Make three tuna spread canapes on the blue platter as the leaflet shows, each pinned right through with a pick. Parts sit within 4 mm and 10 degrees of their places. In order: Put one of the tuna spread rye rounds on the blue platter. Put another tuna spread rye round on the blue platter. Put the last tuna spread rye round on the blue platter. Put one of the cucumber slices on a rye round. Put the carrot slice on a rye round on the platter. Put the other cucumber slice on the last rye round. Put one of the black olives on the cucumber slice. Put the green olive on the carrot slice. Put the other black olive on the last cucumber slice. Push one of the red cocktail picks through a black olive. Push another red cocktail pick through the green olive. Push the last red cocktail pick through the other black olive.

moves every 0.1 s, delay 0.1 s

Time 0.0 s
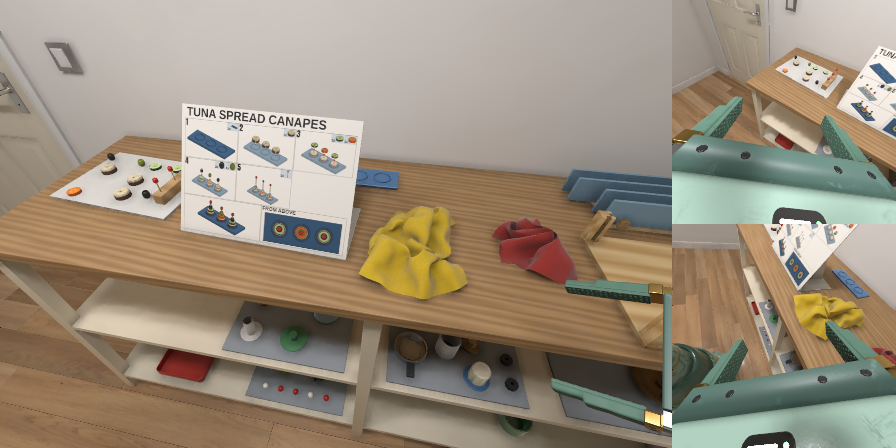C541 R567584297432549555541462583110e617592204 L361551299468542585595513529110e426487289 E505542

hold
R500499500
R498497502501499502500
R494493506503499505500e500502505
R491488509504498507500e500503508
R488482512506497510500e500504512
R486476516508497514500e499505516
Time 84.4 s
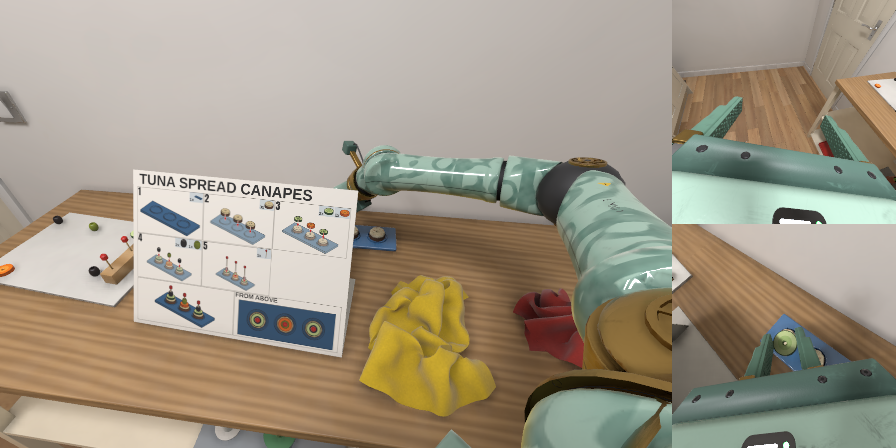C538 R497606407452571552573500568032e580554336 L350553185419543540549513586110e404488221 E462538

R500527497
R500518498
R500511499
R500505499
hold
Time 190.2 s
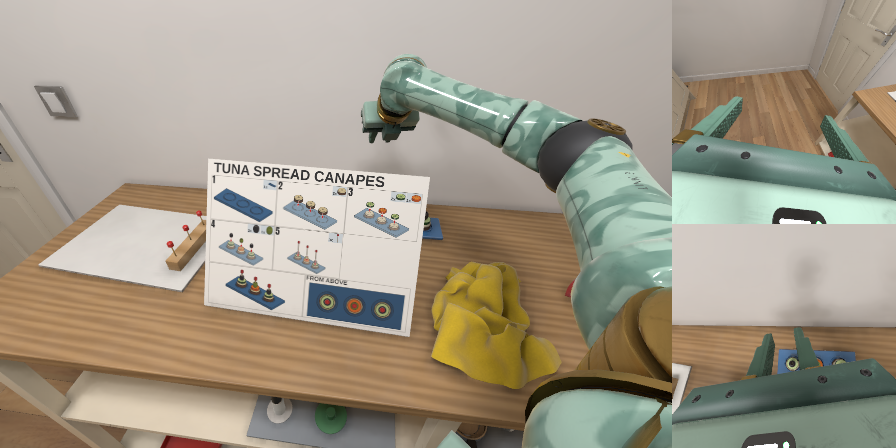C538 R526574429493574567599500510029e579542338 L350552184419542540549513586110e406488221 E462538

B522526500
B524529501
B526531501
B527533500
B528534500
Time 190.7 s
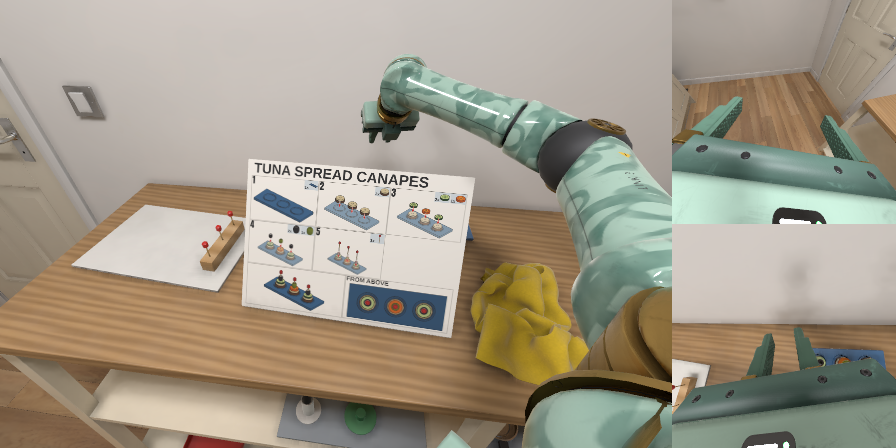C538 R527574429493574567599500510029e580542338 L350552184419542540549513586110e407488221 E462538

B529535501
B530536501
B530536500
B529535500
B529534501
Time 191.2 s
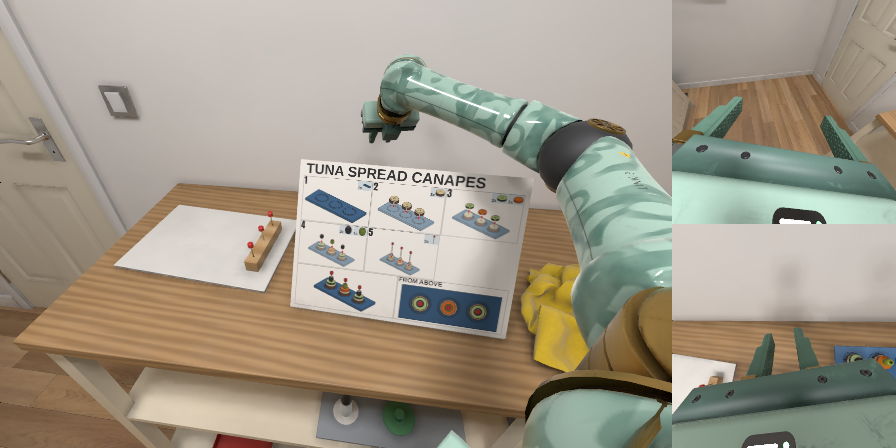C538 R527574429493574567599500510029e580542338 L351552184419543540549513586110e408488221 E462538

B528534501
B527533500
B526530500
B524528501
B521526501
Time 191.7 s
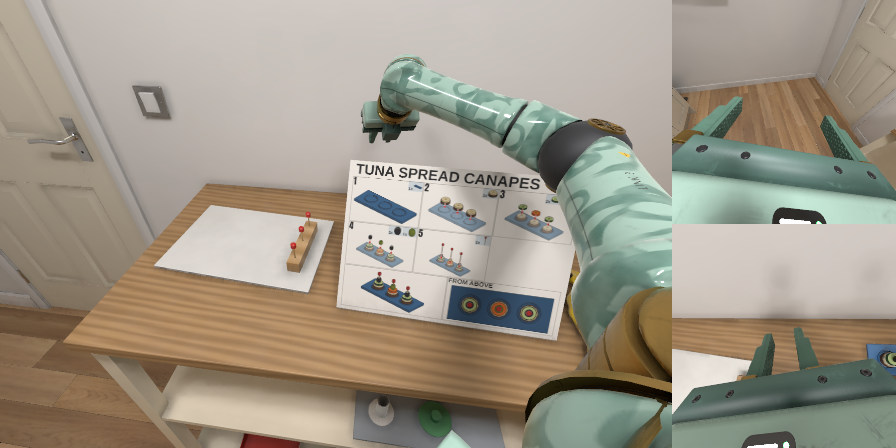C537 R527574429493574567599500510029e578542338 L351553184419543540549513586110e405488221 E462538

B519523500
B517520500
B514517501
B511514501
B508510500
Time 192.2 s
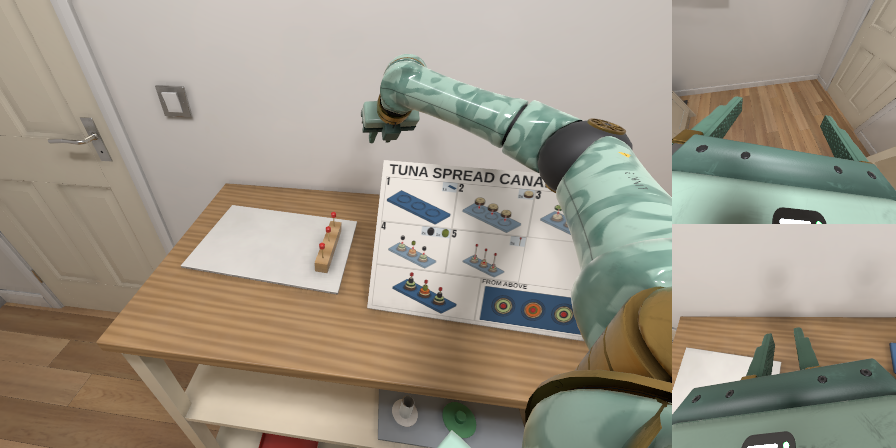C538 R527574429493574567599500510029e578542338 L351552184419543540549513586110e405488221 E462538

B505506500
hold
hold
hold
hold
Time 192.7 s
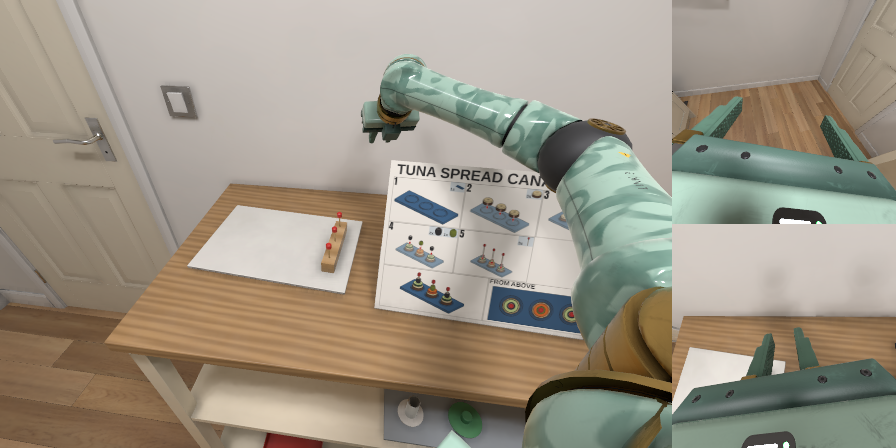C538 R527574429493574567599500510029e577542338 L350552184419542540549513586110e405488221 E462538

hold
R497499495
R492499491
R485499488
R476500487
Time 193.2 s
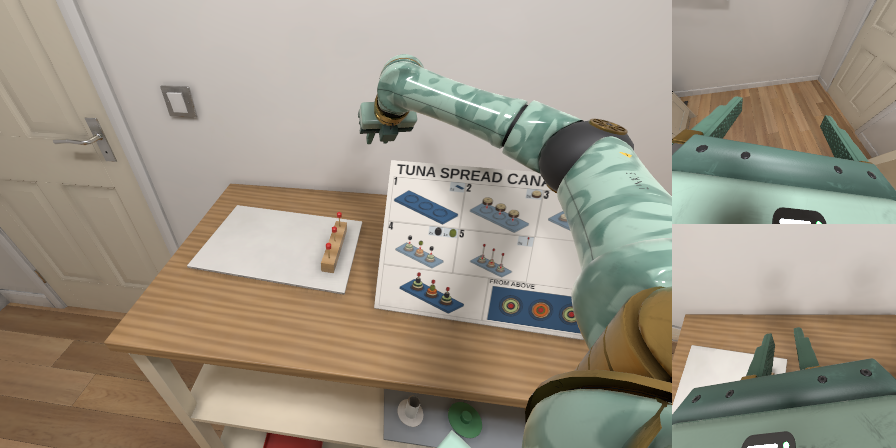C538 R524574427493574567599500510029e578542338 L350552184419542540549513586110e405488221 E462538

R466501487500501500500
R459503488
R457507484500501500500
R460512478500501500500
R469517470500501500500
